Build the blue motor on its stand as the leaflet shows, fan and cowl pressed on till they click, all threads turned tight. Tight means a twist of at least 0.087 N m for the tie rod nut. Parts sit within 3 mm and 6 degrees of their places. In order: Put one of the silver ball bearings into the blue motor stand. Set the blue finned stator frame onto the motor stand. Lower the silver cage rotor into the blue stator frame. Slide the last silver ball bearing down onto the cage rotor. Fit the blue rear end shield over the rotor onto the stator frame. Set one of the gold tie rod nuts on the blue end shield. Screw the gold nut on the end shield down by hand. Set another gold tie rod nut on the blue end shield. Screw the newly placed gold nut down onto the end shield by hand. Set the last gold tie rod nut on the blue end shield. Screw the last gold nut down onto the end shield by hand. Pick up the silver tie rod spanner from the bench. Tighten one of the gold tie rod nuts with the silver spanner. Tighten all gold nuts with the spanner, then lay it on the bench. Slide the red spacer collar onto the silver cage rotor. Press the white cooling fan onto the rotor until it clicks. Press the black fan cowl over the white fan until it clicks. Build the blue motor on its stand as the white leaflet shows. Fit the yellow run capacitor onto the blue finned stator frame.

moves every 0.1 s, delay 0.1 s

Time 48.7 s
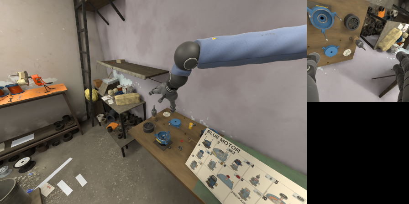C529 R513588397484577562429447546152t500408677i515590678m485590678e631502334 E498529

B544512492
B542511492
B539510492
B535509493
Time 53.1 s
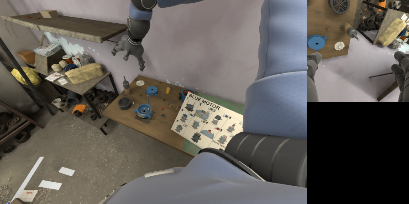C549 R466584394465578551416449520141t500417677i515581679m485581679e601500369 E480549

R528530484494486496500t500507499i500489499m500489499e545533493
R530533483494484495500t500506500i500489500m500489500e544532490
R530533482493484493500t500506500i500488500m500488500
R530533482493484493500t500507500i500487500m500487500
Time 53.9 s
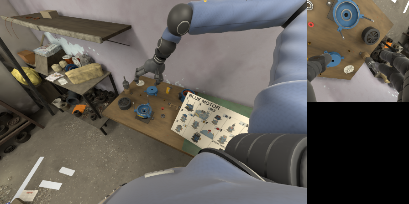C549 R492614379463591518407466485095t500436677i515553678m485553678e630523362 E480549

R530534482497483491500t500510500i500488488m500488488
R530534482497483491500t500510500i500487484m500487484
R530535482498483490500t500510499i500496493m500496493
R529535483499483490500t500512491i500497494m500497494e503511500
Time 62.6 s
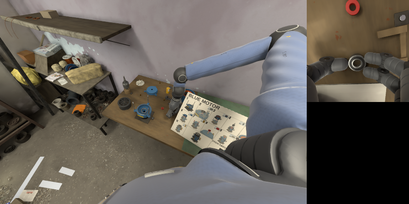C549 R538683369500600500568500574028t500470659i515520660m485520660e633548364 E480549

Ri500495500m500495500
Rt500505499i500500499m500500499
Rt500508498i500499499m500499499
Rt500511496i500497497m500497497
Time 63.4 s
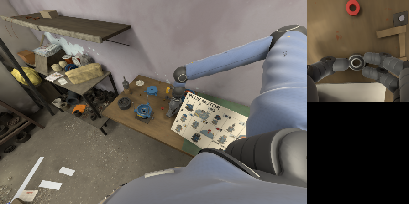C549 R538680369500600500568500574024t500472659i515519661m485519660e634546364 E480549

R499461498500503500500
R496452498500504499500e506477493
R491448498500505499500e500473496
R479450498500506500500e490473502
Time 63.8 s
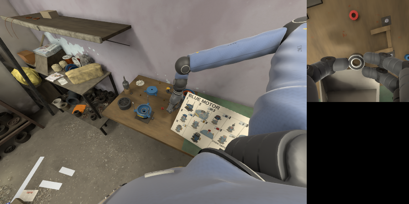C549 R536661369500600501572500570024t500472659i515519661m485519660e635537361 E480549

R467457497499506500500
R457465497499506499500
R451472496500505499500
R448476495500505500500e452479522
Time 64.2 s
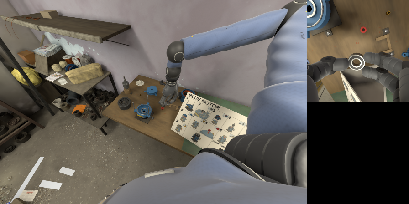C549 R519646368501600500578499563024t500472659i515519661m485519660e620526369 E480549

R449476495500505500500e453475518
R449475494500505500500e450465513
R449476494499505501500e451465508
R451479495500505501500
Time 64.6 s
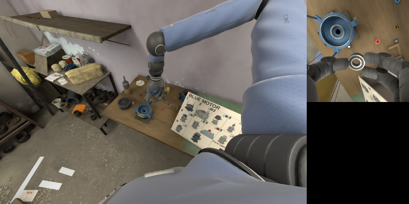C549 R497635366501600500582499557024t500472659i515519661m485519660e596511376 E480549

R456486496500505500500
R467496497500505501500
R482506498500503501500
R493508498500502501500
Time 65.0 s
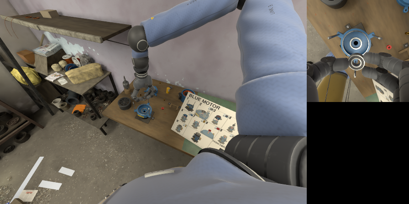C549 R483634366501600500586499551024t500472659i515519661m485519660e582509379 E480549

R498504498
R499500498
hold
hold
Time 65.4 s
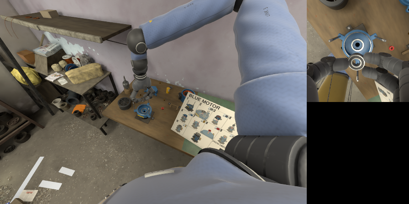C549 R482635366500600500586500550024t500472659i515519661m485519660e581510380 E480549

R499502500499500502500
R500507501497500504500
R501517502497500505500e518518501
R500526501498500504500
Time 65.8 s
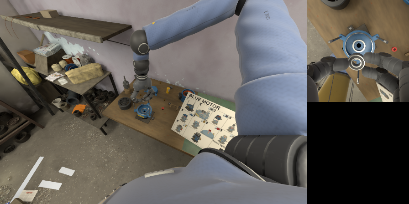C549 R482639367495600497586505550024t500472659i515519661m485519660e586514380 E480549

R499532499499500502500
R498533499
R499532499
R500529498
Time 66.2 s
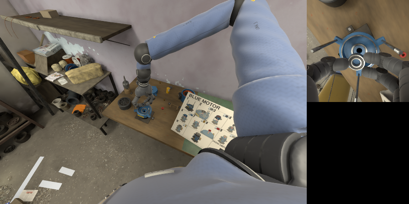C549 R482654367494600496586507550024t500472659i515519661m485519660e585525384 E480549

R500522498e499515504
R500514499
R499506498
R499501498
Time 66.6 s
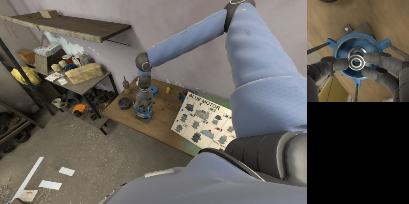C549 R482662366494600496586507550024t500472659i515519661m485519660e583529385 E480549

hold
hold
R500500500500501501500
R500502500
R500504500
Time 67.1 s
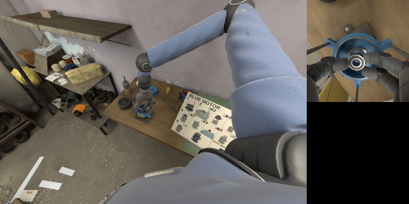C549 R482662367493600496587508549024t500472659i515519661m485519660e585530385 E480549

R500504499
R499504499
R499504499
R500498498
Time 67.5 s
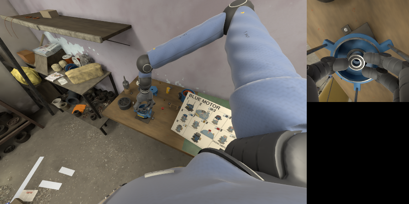C549 R482664367493600496587508549024t500472659i515519661m485519660e584531385 E480549

R500498498
hold
hold
hold
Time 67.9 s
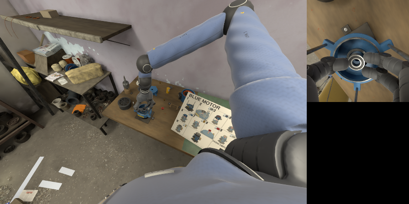C549 R482664367493600496587508549024t500472659i515519661m485519660e584531385 E480549

hold
R499499499t500506498i500495498m500495498
Rt500501499i500499499m500499499
R499498499t500499500i500501500m500501500
Rt500497500i500503500m500503500
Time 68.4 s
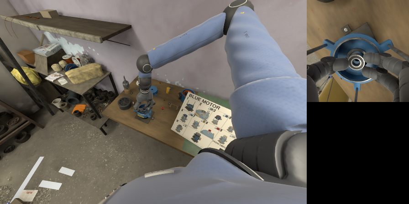C549 R482664367493600496587508549025t500472659i515519660m485519660e584531385 E480549

Rt500496500i500504500m500504500
Rt500496500i500509500m500509500
Rt500500499i500507500
hold
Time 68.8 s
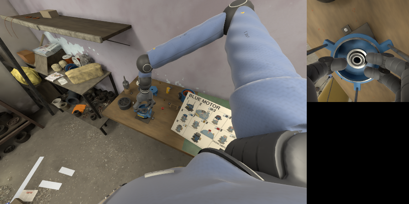C549 R482663367493600496587508549035t500468659i515526660m485526660e584531385 E480549

R500497499i500503500m500503500
R500490499t500501500m500502500
R500483498
R499481498
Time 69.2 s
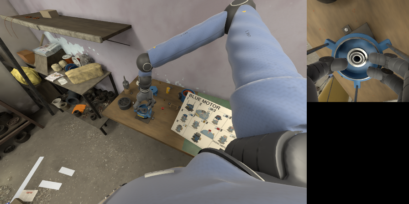C549 R483660367493600496587508549036t500470659i515529660m485529660e585529384 E480549

R499485499i500499500m500499500
R499492499
hold
hold
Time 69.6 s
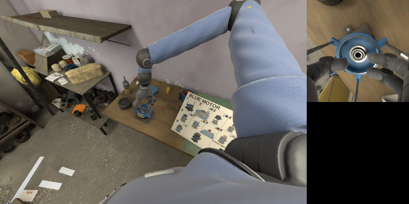C549 R482656367493600496587508549036t500470659i515528660m485528660e586527384 E480549

hold
hold
R500499498
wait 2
Rt500500503i500496502m500496502
Rt500504504
Rt500503504
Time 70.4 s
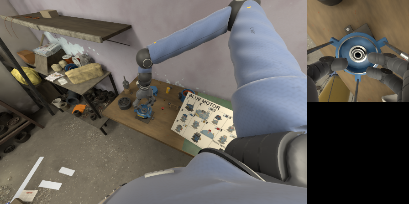C549 R483656367493600496587508549032t500471661i515525662m485525662e586527384 E480549

Rt500504503i500496501m500496501
Rt500505502i500496502m500496502
Rt500506501
Rt500506501i500496501m500496501
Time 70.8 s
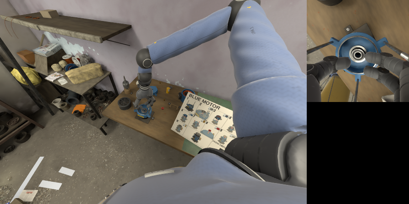C549 R483656367493600496587508549022t500477664i515521664m485521664e586527384 E480549

Rt500506500i500496501m500496501
Rt500506500i500496501m500496501
Rt500507500i500496501m500496501
Rt500506500i500496501m500496501
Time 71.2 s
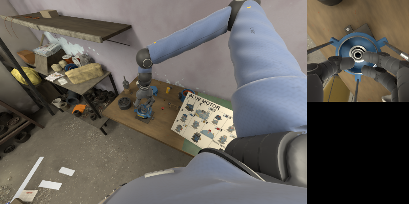C549 R483656367493600496587508549010t500484665i515517665m485517665e586527384 E480549

Rt500506500i500496501m500496501
Rt500506500i500496501m500496501
R499500498502500498500t500506500i500496501m500496501
R497503497504500495500i500496501m500496501
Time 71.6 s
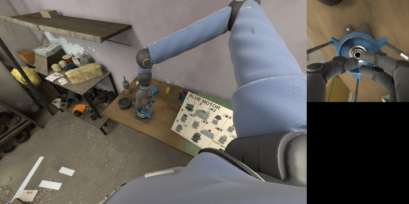C549 R482656367494600497587507549000t500492665i515512666m485512666e585527384 E480549

R494505497505500492500t500502501i500496501m500496501
R493506497505500490500i500496501m500496501
R494505497504500491500i500496501m500496501e462493505
R497503497504500494500t500500501i500496501m500496501
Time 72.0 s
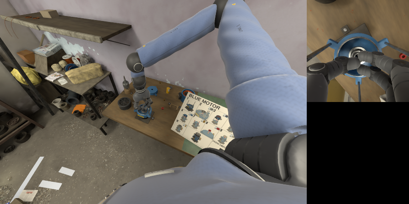C549 R481659366506600503587493550000t500493666i515508668m485508668e568524387 E480549

Ri500496501m500496501
R500499498i500498501m500498501
Rt500501500i500499501m500499501
R499499499t500501500i500501502m500500502
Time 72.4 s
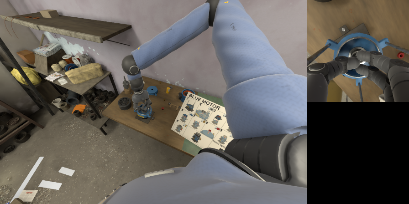C549 R481660366508599506586490549000t500492667i515507670m485507670e564523387 E480549

R499499499500500499500t500500502m500501502
Rt500498504i500501502m500501502
R499500498t500497504i500501502m500502502
R499502498t500496504i500501502m500502502
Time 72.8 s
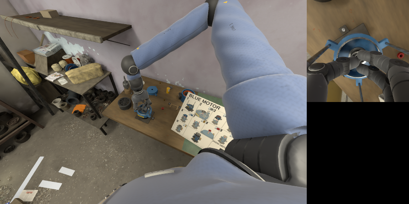C549 R481660366509599505586489549000t500490671i515508673m485508673e564523387 E480549

R499504499t500495504i500502502m500502502
R499504499t500496504i500502502m500502502
R499503498t500496503i500503502m500502502
R500505499t500495504i500503502m500502502
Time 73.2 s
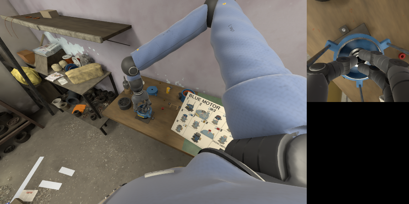C549 R480661366509599505586489549000t500489674i515511675m485511675e563525388 E480549

R500508499t500493504m500502502
R500509499500501499500t500491504i500502502m500502502
R501510499t500494503i500502502m500502502
R501512499500500499500m500502502
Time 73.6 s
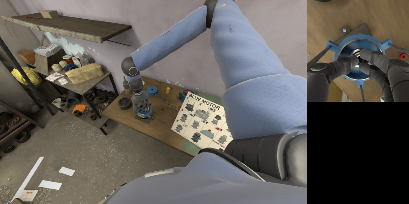C549 R480662367509599505587490549000t500490674i515512676m485513677e563525388 E480549

R501514499m500503502
R501517499i500503502
R501499499i500504502m500503502
Rt500495503i500504502
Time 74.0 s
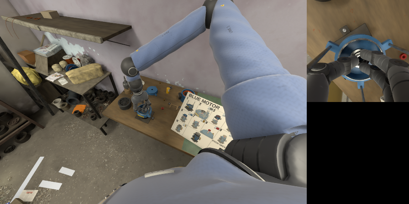C549 R480662367510599505586489549005t500488675i515514678m485515678e563525388 E480549

Ri500502501
Ri500500501
Rm500501501
Rm500502501
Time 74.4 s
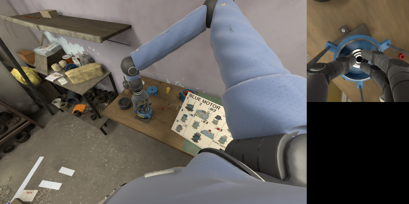C549 R480662366510599505587489549008t500485676i515515679m485516679e563525388 E480549

R501497498499500501500t500479495i500523490m500523490
R501492499498500503500t500480489i500519481m500519481
R501484499498500505500t500483483
R501477499498500505500t500496487i500502491m500501491
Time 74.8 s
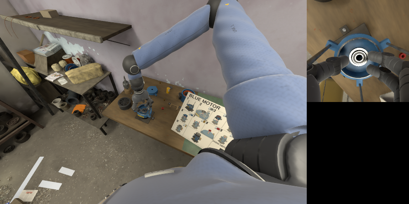C549 R481659366506600503587494549042t500467666i515531663m485532663e569524386 E480549

R500476499497500505500t500501493i500500498m500500498
R499482499i500497499m500497499
R499489499499500502500t500500501i500499500m500499500
R498494499t500495506i500496499m500496499
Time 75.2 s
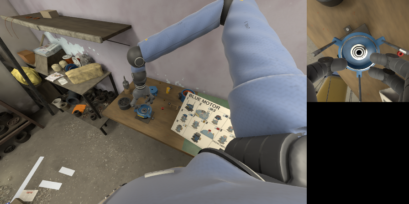C549 R481651366500600500587499549040t500468659i515530660m485531660e576522385 E480549

Rt500498502i500499500m500499500e504498499
Rt500502498
Ri500501500
R500496498500501500500t500495502i500511508m500511508
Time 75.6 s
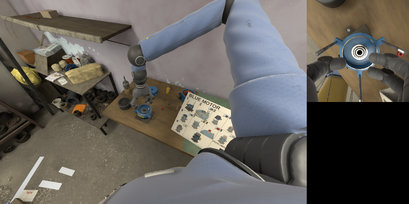C549 R481651366500600500587500549039t500468660i515529660m485529660e577521384 E480549

R500488499500503500500t500489512i500518518m500518518
R500477499500506500500t500475516i500520514m500520514
R500466499500509500500t500472512i500521508m500521508
R505460501500513500500t500471506i500527503m500527503e515478489
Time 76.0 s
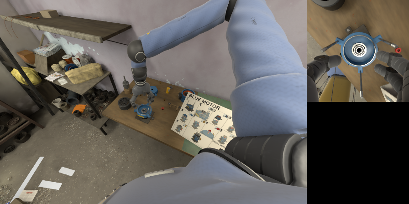C549 R481642366499600500591500541085t500445675i515552677m485552677e580516382 E480549

R515459506500517499500t500479501i500525501m500525501
R526467511500519499500t500486500m500516500
R538484516499518500500i500507500e544492483
R544499520499516500500e545491481
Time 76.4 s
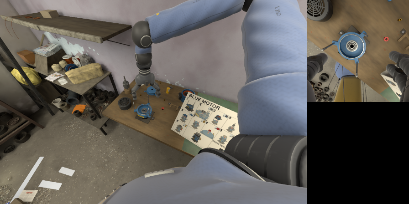C549 R492629371500600500599500516131t500422677i515576678m485576678e594508376 E480549

R545505521500515500500i500501500e544500482
R545507519500515499500
R545508519500514499500
R545508520501514499500e542517484
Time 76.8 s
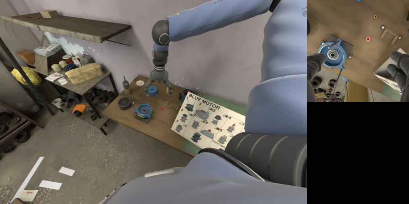C549 R512632380499600499600501493133t500421677i515577678m485576678e614511368 E480549

R546508520501514499500e540515482
R545507520501514499500e539518482
R545508520500514499500e538517481
R545508520500514499500
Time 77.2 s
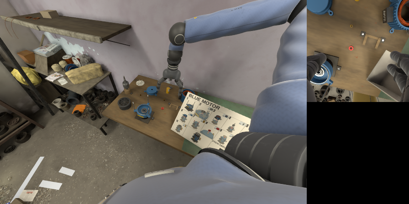C549 R532636390499600499596500472133t500421677i515577678m485576678e631518360 E480549

R545508520501515499500
R545507520501515499500
R546508519501514499500e528516480
R545508520501514499500e527515480
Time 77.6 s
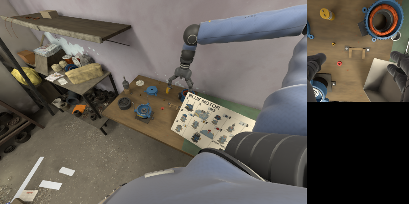C549 R553641399500600499587500451133t500421677i515577678m485576678e644526351 E480549

R544508520501514499500e523516482
R541511518500514499500e520519485
R534514515500513499500e516520489
R523515510501511499500e511516493
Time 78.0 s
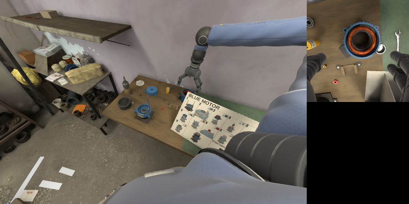C549 R571646407500600499575500434133t500421677i515577678m485576678e653533344 E480549

R511514504501508499500e504509498
R503510501501505499500
R500504499
hold
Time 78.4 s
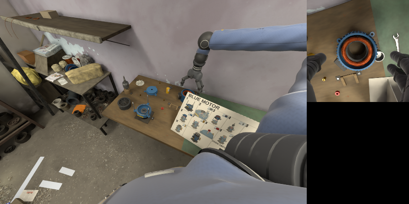C549 R574651409500600499569499428133t500421677i515577678m485576678e654535343 E480549

hold
R500500499500505500500
R499502499500511501500
R498505499500518501500
